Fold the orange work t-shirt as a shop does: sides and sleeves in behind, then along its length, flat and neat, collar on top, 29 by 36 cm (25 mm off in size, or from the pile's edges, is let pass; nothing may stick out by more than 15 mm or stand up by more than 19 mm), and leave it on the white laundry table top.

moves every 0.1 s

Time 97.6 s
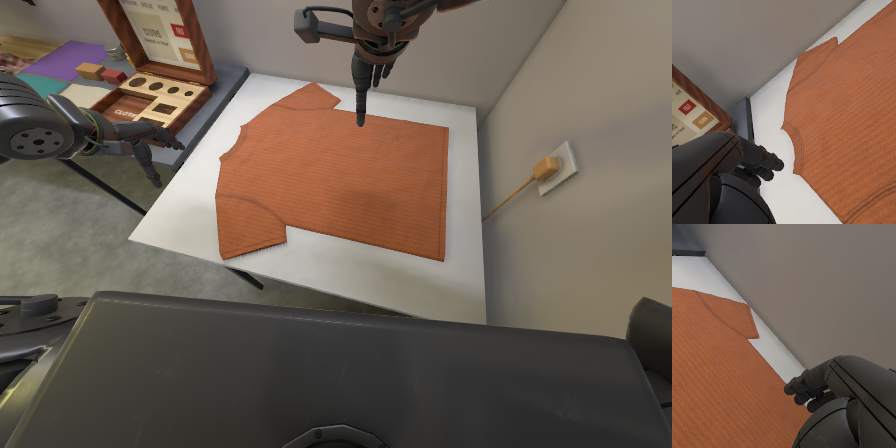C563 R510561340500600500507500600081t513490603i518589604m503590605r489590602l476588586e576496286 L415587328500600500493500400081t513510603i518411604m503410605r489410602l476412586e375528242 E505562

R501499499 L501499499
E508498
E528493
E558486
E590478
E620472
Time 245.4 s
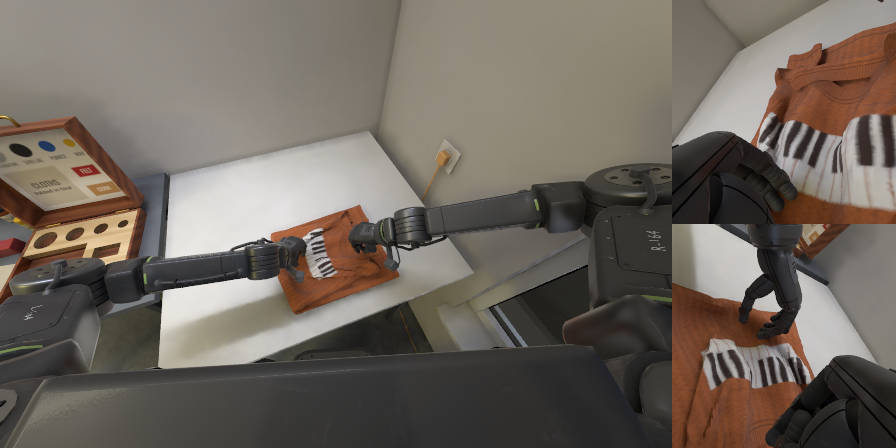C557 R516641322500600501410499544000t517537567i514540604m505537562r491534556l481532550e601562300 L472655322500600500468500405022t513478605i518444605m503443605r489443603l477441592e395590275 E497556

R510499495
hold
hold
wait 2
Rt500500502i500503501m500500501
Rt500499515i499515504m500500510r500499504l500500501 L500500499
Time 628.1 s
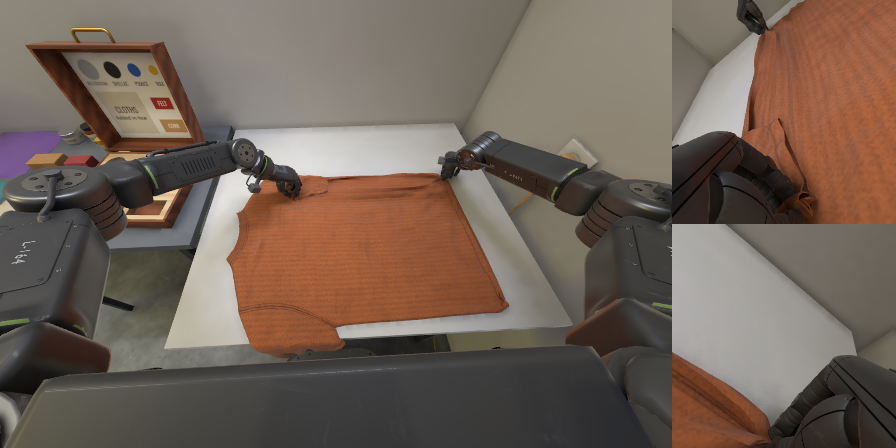C557 R587634388500600500514500599000t511530606i514543605m504544606r490538602l477540592e604566296 L464634366500600500409500458002t513464602i518451605m503450605r489455603l477453592e407564298 E497556

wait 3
Lm501504498
L499500499
hold
hold
R500499499 L499501499
hold
hold
Lm500504499
L500500499
R499497501 L500497499500499500500
R499495503 L499493500
R499492504500501500500 L499489501l500501500
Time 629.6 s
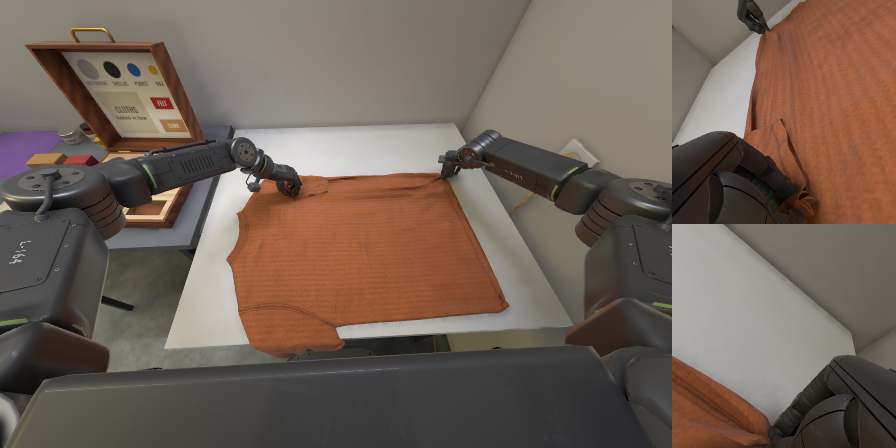C557 R587633389500600500514500599000t511530606i514543605m504544606r490538602l477540592e604566296 L464633366500600500410500457001t513464602i518451605m504450605r489455603l477453592e407564298 E497556

R500490505 L499486501501499500500
R500489506501502500500 L500484501
R500488507 L500483501500498500500
R500488507 L500482502
R500488507500502500500 L500483502500498500500
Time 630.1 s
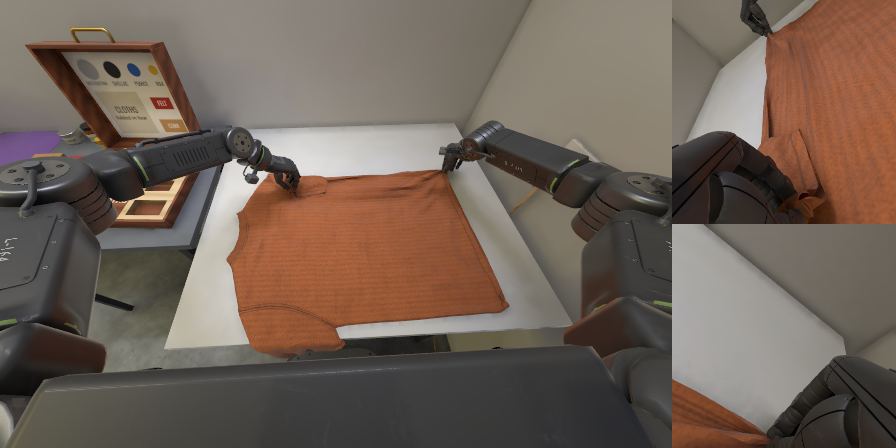C557 R587629392500600501516499599000t511530606i514543605m504544606r490538602l477540592e603565298 L464626367500600500411500455001t513464602i518451605m504450605r489455603l477454592e406560298 E497556

R500488507 L499483502
R500489506 L499484502
R499490505500501499500 L499486501500499500500
R500492503 L500489501e502492501
R499495502500501500500 L500493500500499500500
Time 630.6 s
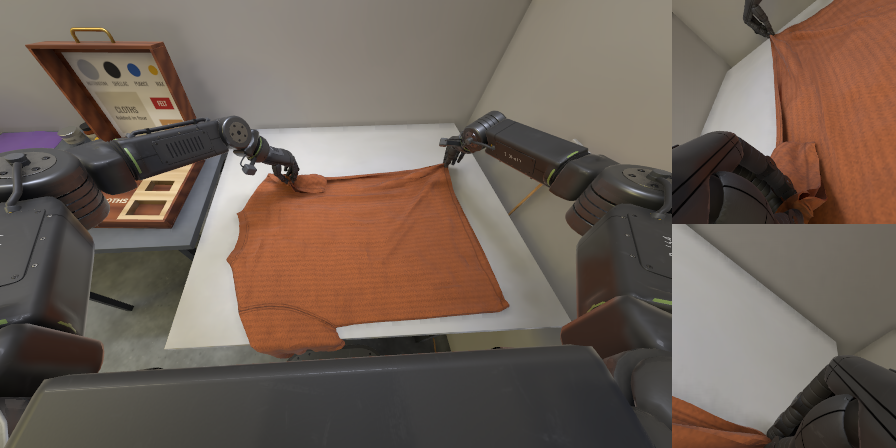C557 R588625395501600500518500598000t511530606i514543605m504544606r490538602l477540592e601563300 L464620368500600500411500454001t513464602i518451605m504450605r489455603l477454592e405557298 E497556

R500497500
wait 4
R500499498
hold
hold
hold
R499498498 L499495503
R499497497 L499490507
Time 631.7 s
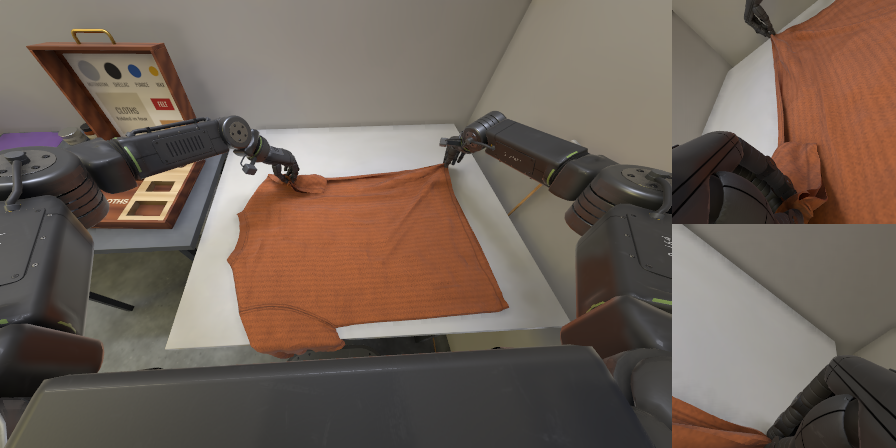C557 R588625395500600500518500598000t511530606i514543605m504544606r490538602l477540592e600563300 L464620369500600500412500453001t513464602i518451605m504450605r489455603l477454592e406557298 E497556

R500496497 L499485511
R500495497 L498483513
R500494497 L498481513
R500494496 L498480514
R500494495 L498478513
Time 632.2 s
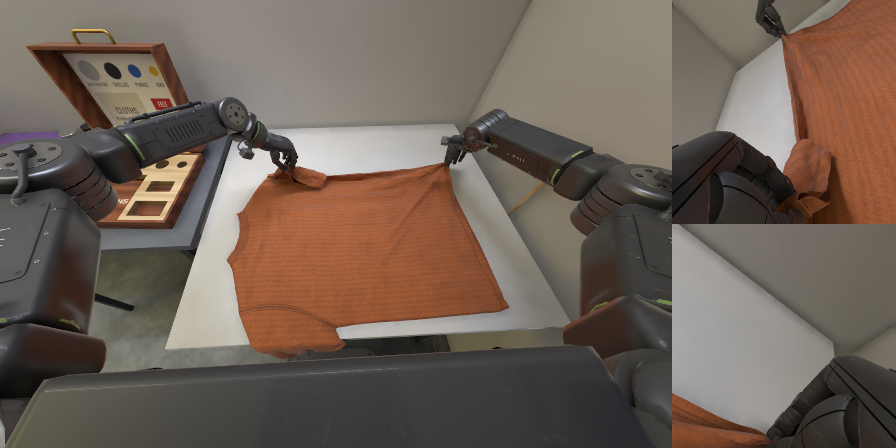C557 R588623394500600500518500598000t511530606i514543605m504544606r490538602l477540592e602562299 L463613374500600500412500453001t513464602i518451605m504450605r489455603l477454592e409555300 E497556

R500493494 L498477512
R500493493 L498476510
R501492493 L498476508
R501492492 L498475506
R500491492 L499474502
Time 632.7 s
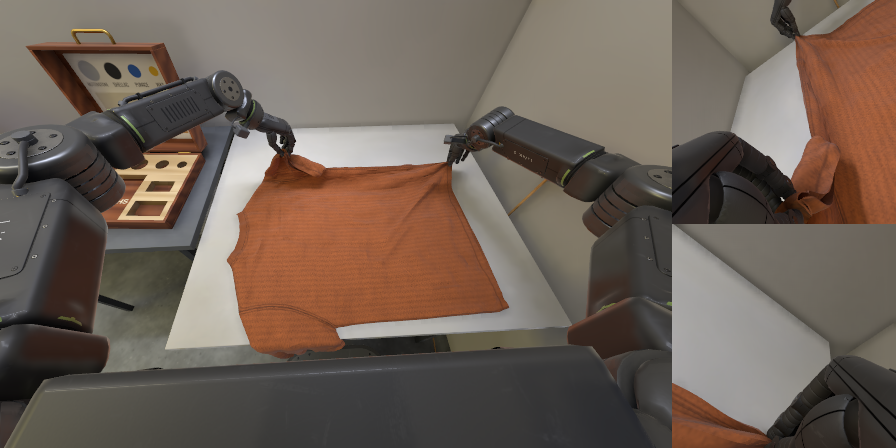C557 R588621392500600500518500598000t511530606i514543605m504544606r490538602l477540592e604561297 L462603379500600500412500453001t513464603i518451605m504450605r489455603l477454592e412552302 E497556

R500490490 L499473499e502486500
R500488488 L499471497e501484500
R501488486 L499470495e499484498
R501488485 L499471494e498486497
R501489485 L499476493
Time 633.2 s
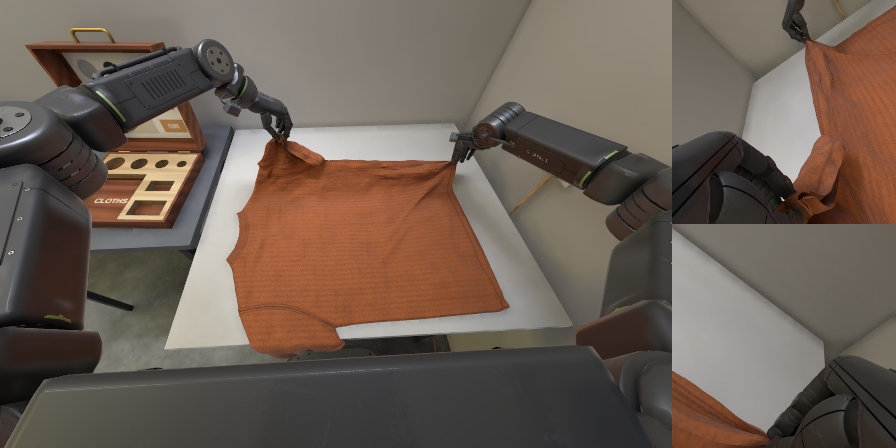C557 R589616387500600500518500598000t511530606i514543605m504544606r490538602l477540592e609559293 L462591379500600500412500453001t513464603i518451605m504450605r490455603l477454592e411545301 E497556

R500490484 L498482491
R500492484500499500500 L498488487
R500494483 L499493481
R501495482499498500500 L500496474
R501496482499497500500 L501497468
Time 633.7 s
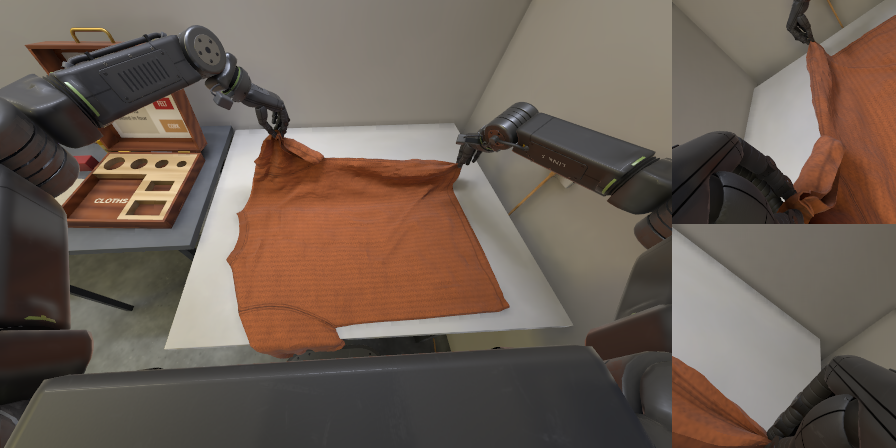C557 R589613380500600500517500598000t511530606i514543605m504544606r490538602l477540592e613557287 L462586373500600500412500453001t513464603i518451605m504450605r490455603l477454592e406541298 E497556

R500496482 L501498463e477493483
R500497482500497500500 L501498462e477492481
R500498482 L501499463
R501499483500498500500 L501501466
R501500484500498500500 L501505468
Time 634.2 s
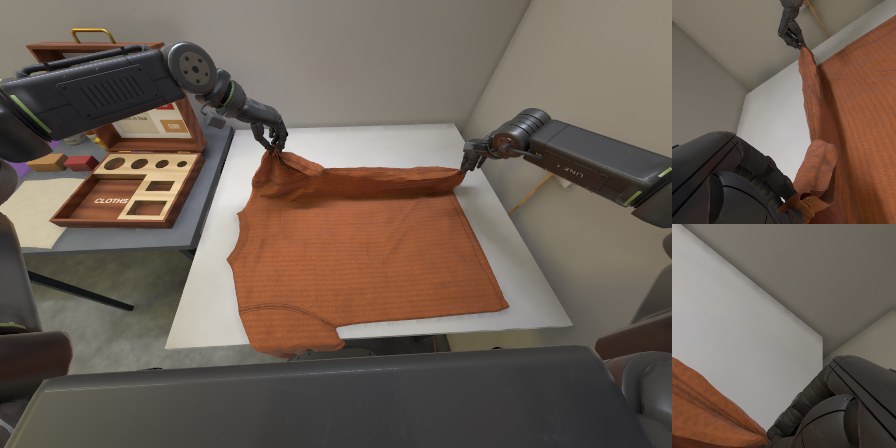C557 R590612373500600500514500599000t511530606i514543605m504544606r490538602l477540592e618556282 L463586358500600501412500453001t513464603i518451605m504450605r490455603l477454592e396539290 E497556

R500501485500497500500 L501509470
R500503486 L501512471
R500503486500498500500 L501514472
R501504487500498500500 L501516474e490503490
R500504487 L501517475e492501491
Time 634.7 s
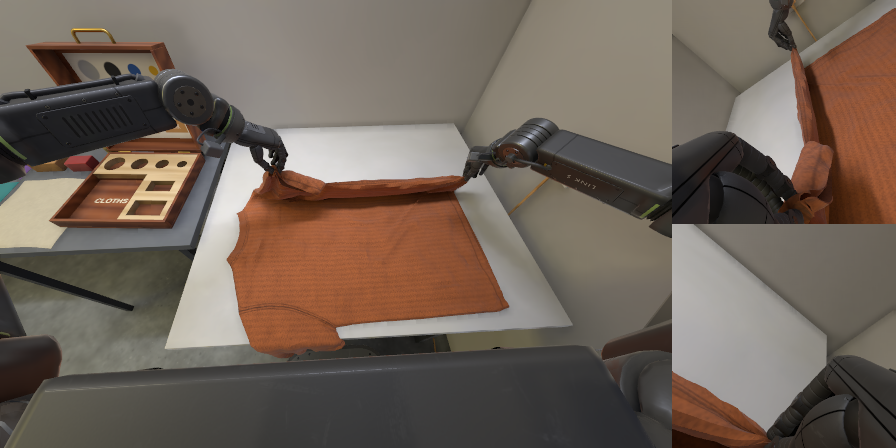C557 R590614368500600500510500599000t511530606i514543605m504544606r490538602l477540592e621556277 L464591346500600501412500453001t513464603i518451605m504450605r490455603l477454592e390540284 E497556

R500505487500498500500 L501517477
R500505488500498500500 L501517478
R500505489500498500500 L500517480
R500505489500498500500 L500517481
R500506490500498500500 L500517483
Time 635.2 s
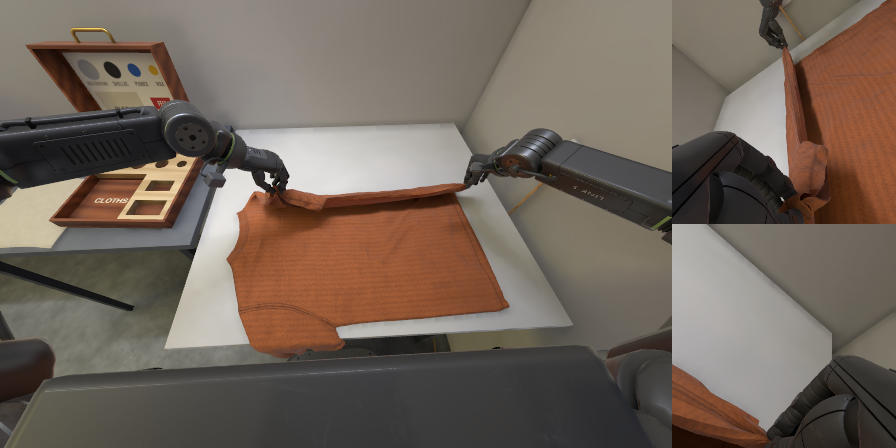C557 R591616363500600500507500600000t511530606i514543605m504544606r490538602l477540592e622557273 L464598337500600500412500453001t513464603i518451605m504450605r490455603l477454592e387541281 E497556

R500506490 L500517484
R500507491500498500500 L500517486
R500507492 L501517487
R500507492 L500517488
R500506493500499500500 L500516489
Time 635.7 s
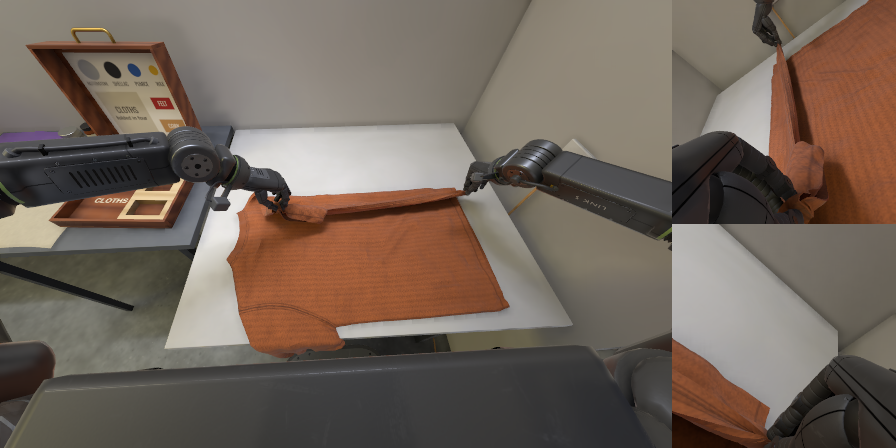C557 R591619360500600500505500600000t511530606i514543605m504544606r490538602l477540592e623557271 L465606332500600500412500453001t513464603i518451605m504450605r490455603l477454592e386544279 E497556

R500505493 L500514490
R500505494500499500500 L500512491
L500508494
hold
hold
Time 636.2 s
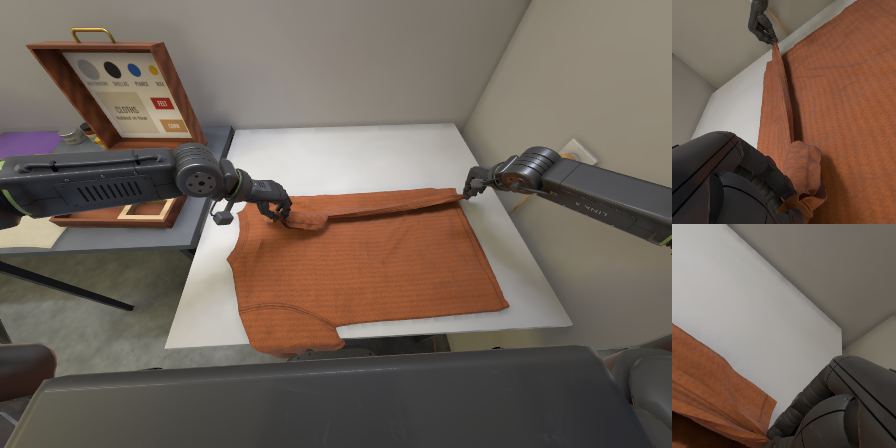C557 R591621358500600500504500600000t511530606i514543605m504544606r490538602l477540592e624557269 L465611329500600500412500453001t513464603i518451605m504450605r490455603l477454592e385546279 E497556

hold
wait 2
R500500498 L500502496
R500502496 L500505494
R500504495 L500508491
R500505494 L500510489e499501499
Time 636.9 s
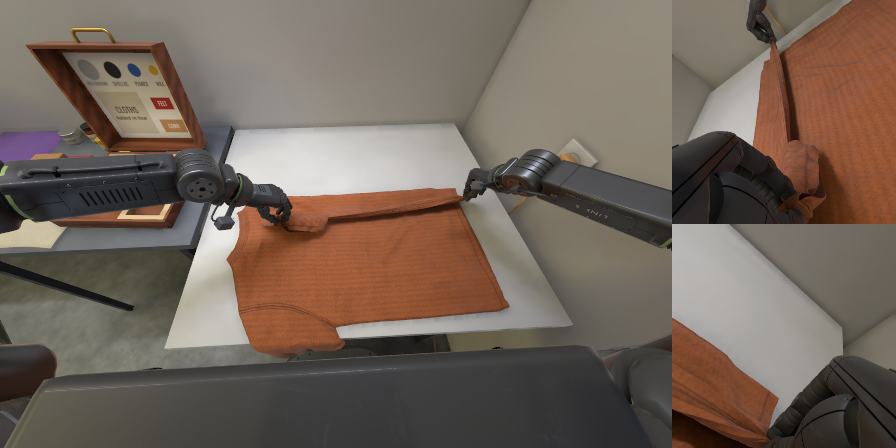C557 R591622357500600500504500600000t511530606i514543605m504544606r490538602l477540592e624557269 L465612327500600500412500453001t513464603i518451605m504450605r490455603l477454592e385547278 E497556

R500505494 L500512488
R500506494 L500513488
R500507494499499500500 L500515488
R500508494 L500516488
R500508495 L499517489
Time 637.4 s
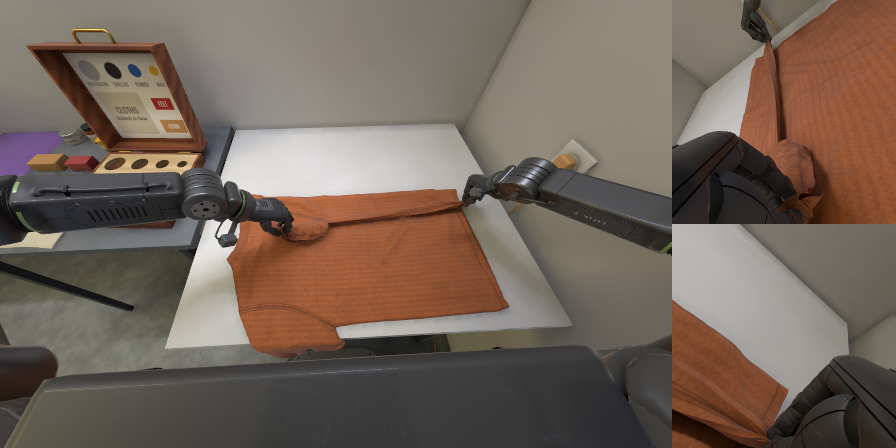C557 R591626355500600499503501600000t511530606i514543605m504544606r490538602l477540592e624558268 L465619322500600500412500453001t513464603i518451605m504450605r490455603l477454592e384549278 E497556

R500508495 L499517490
R500508495 L500517491
R500508495 L500517492500501499500
R500507496 L500517493
R500507497 L500515494
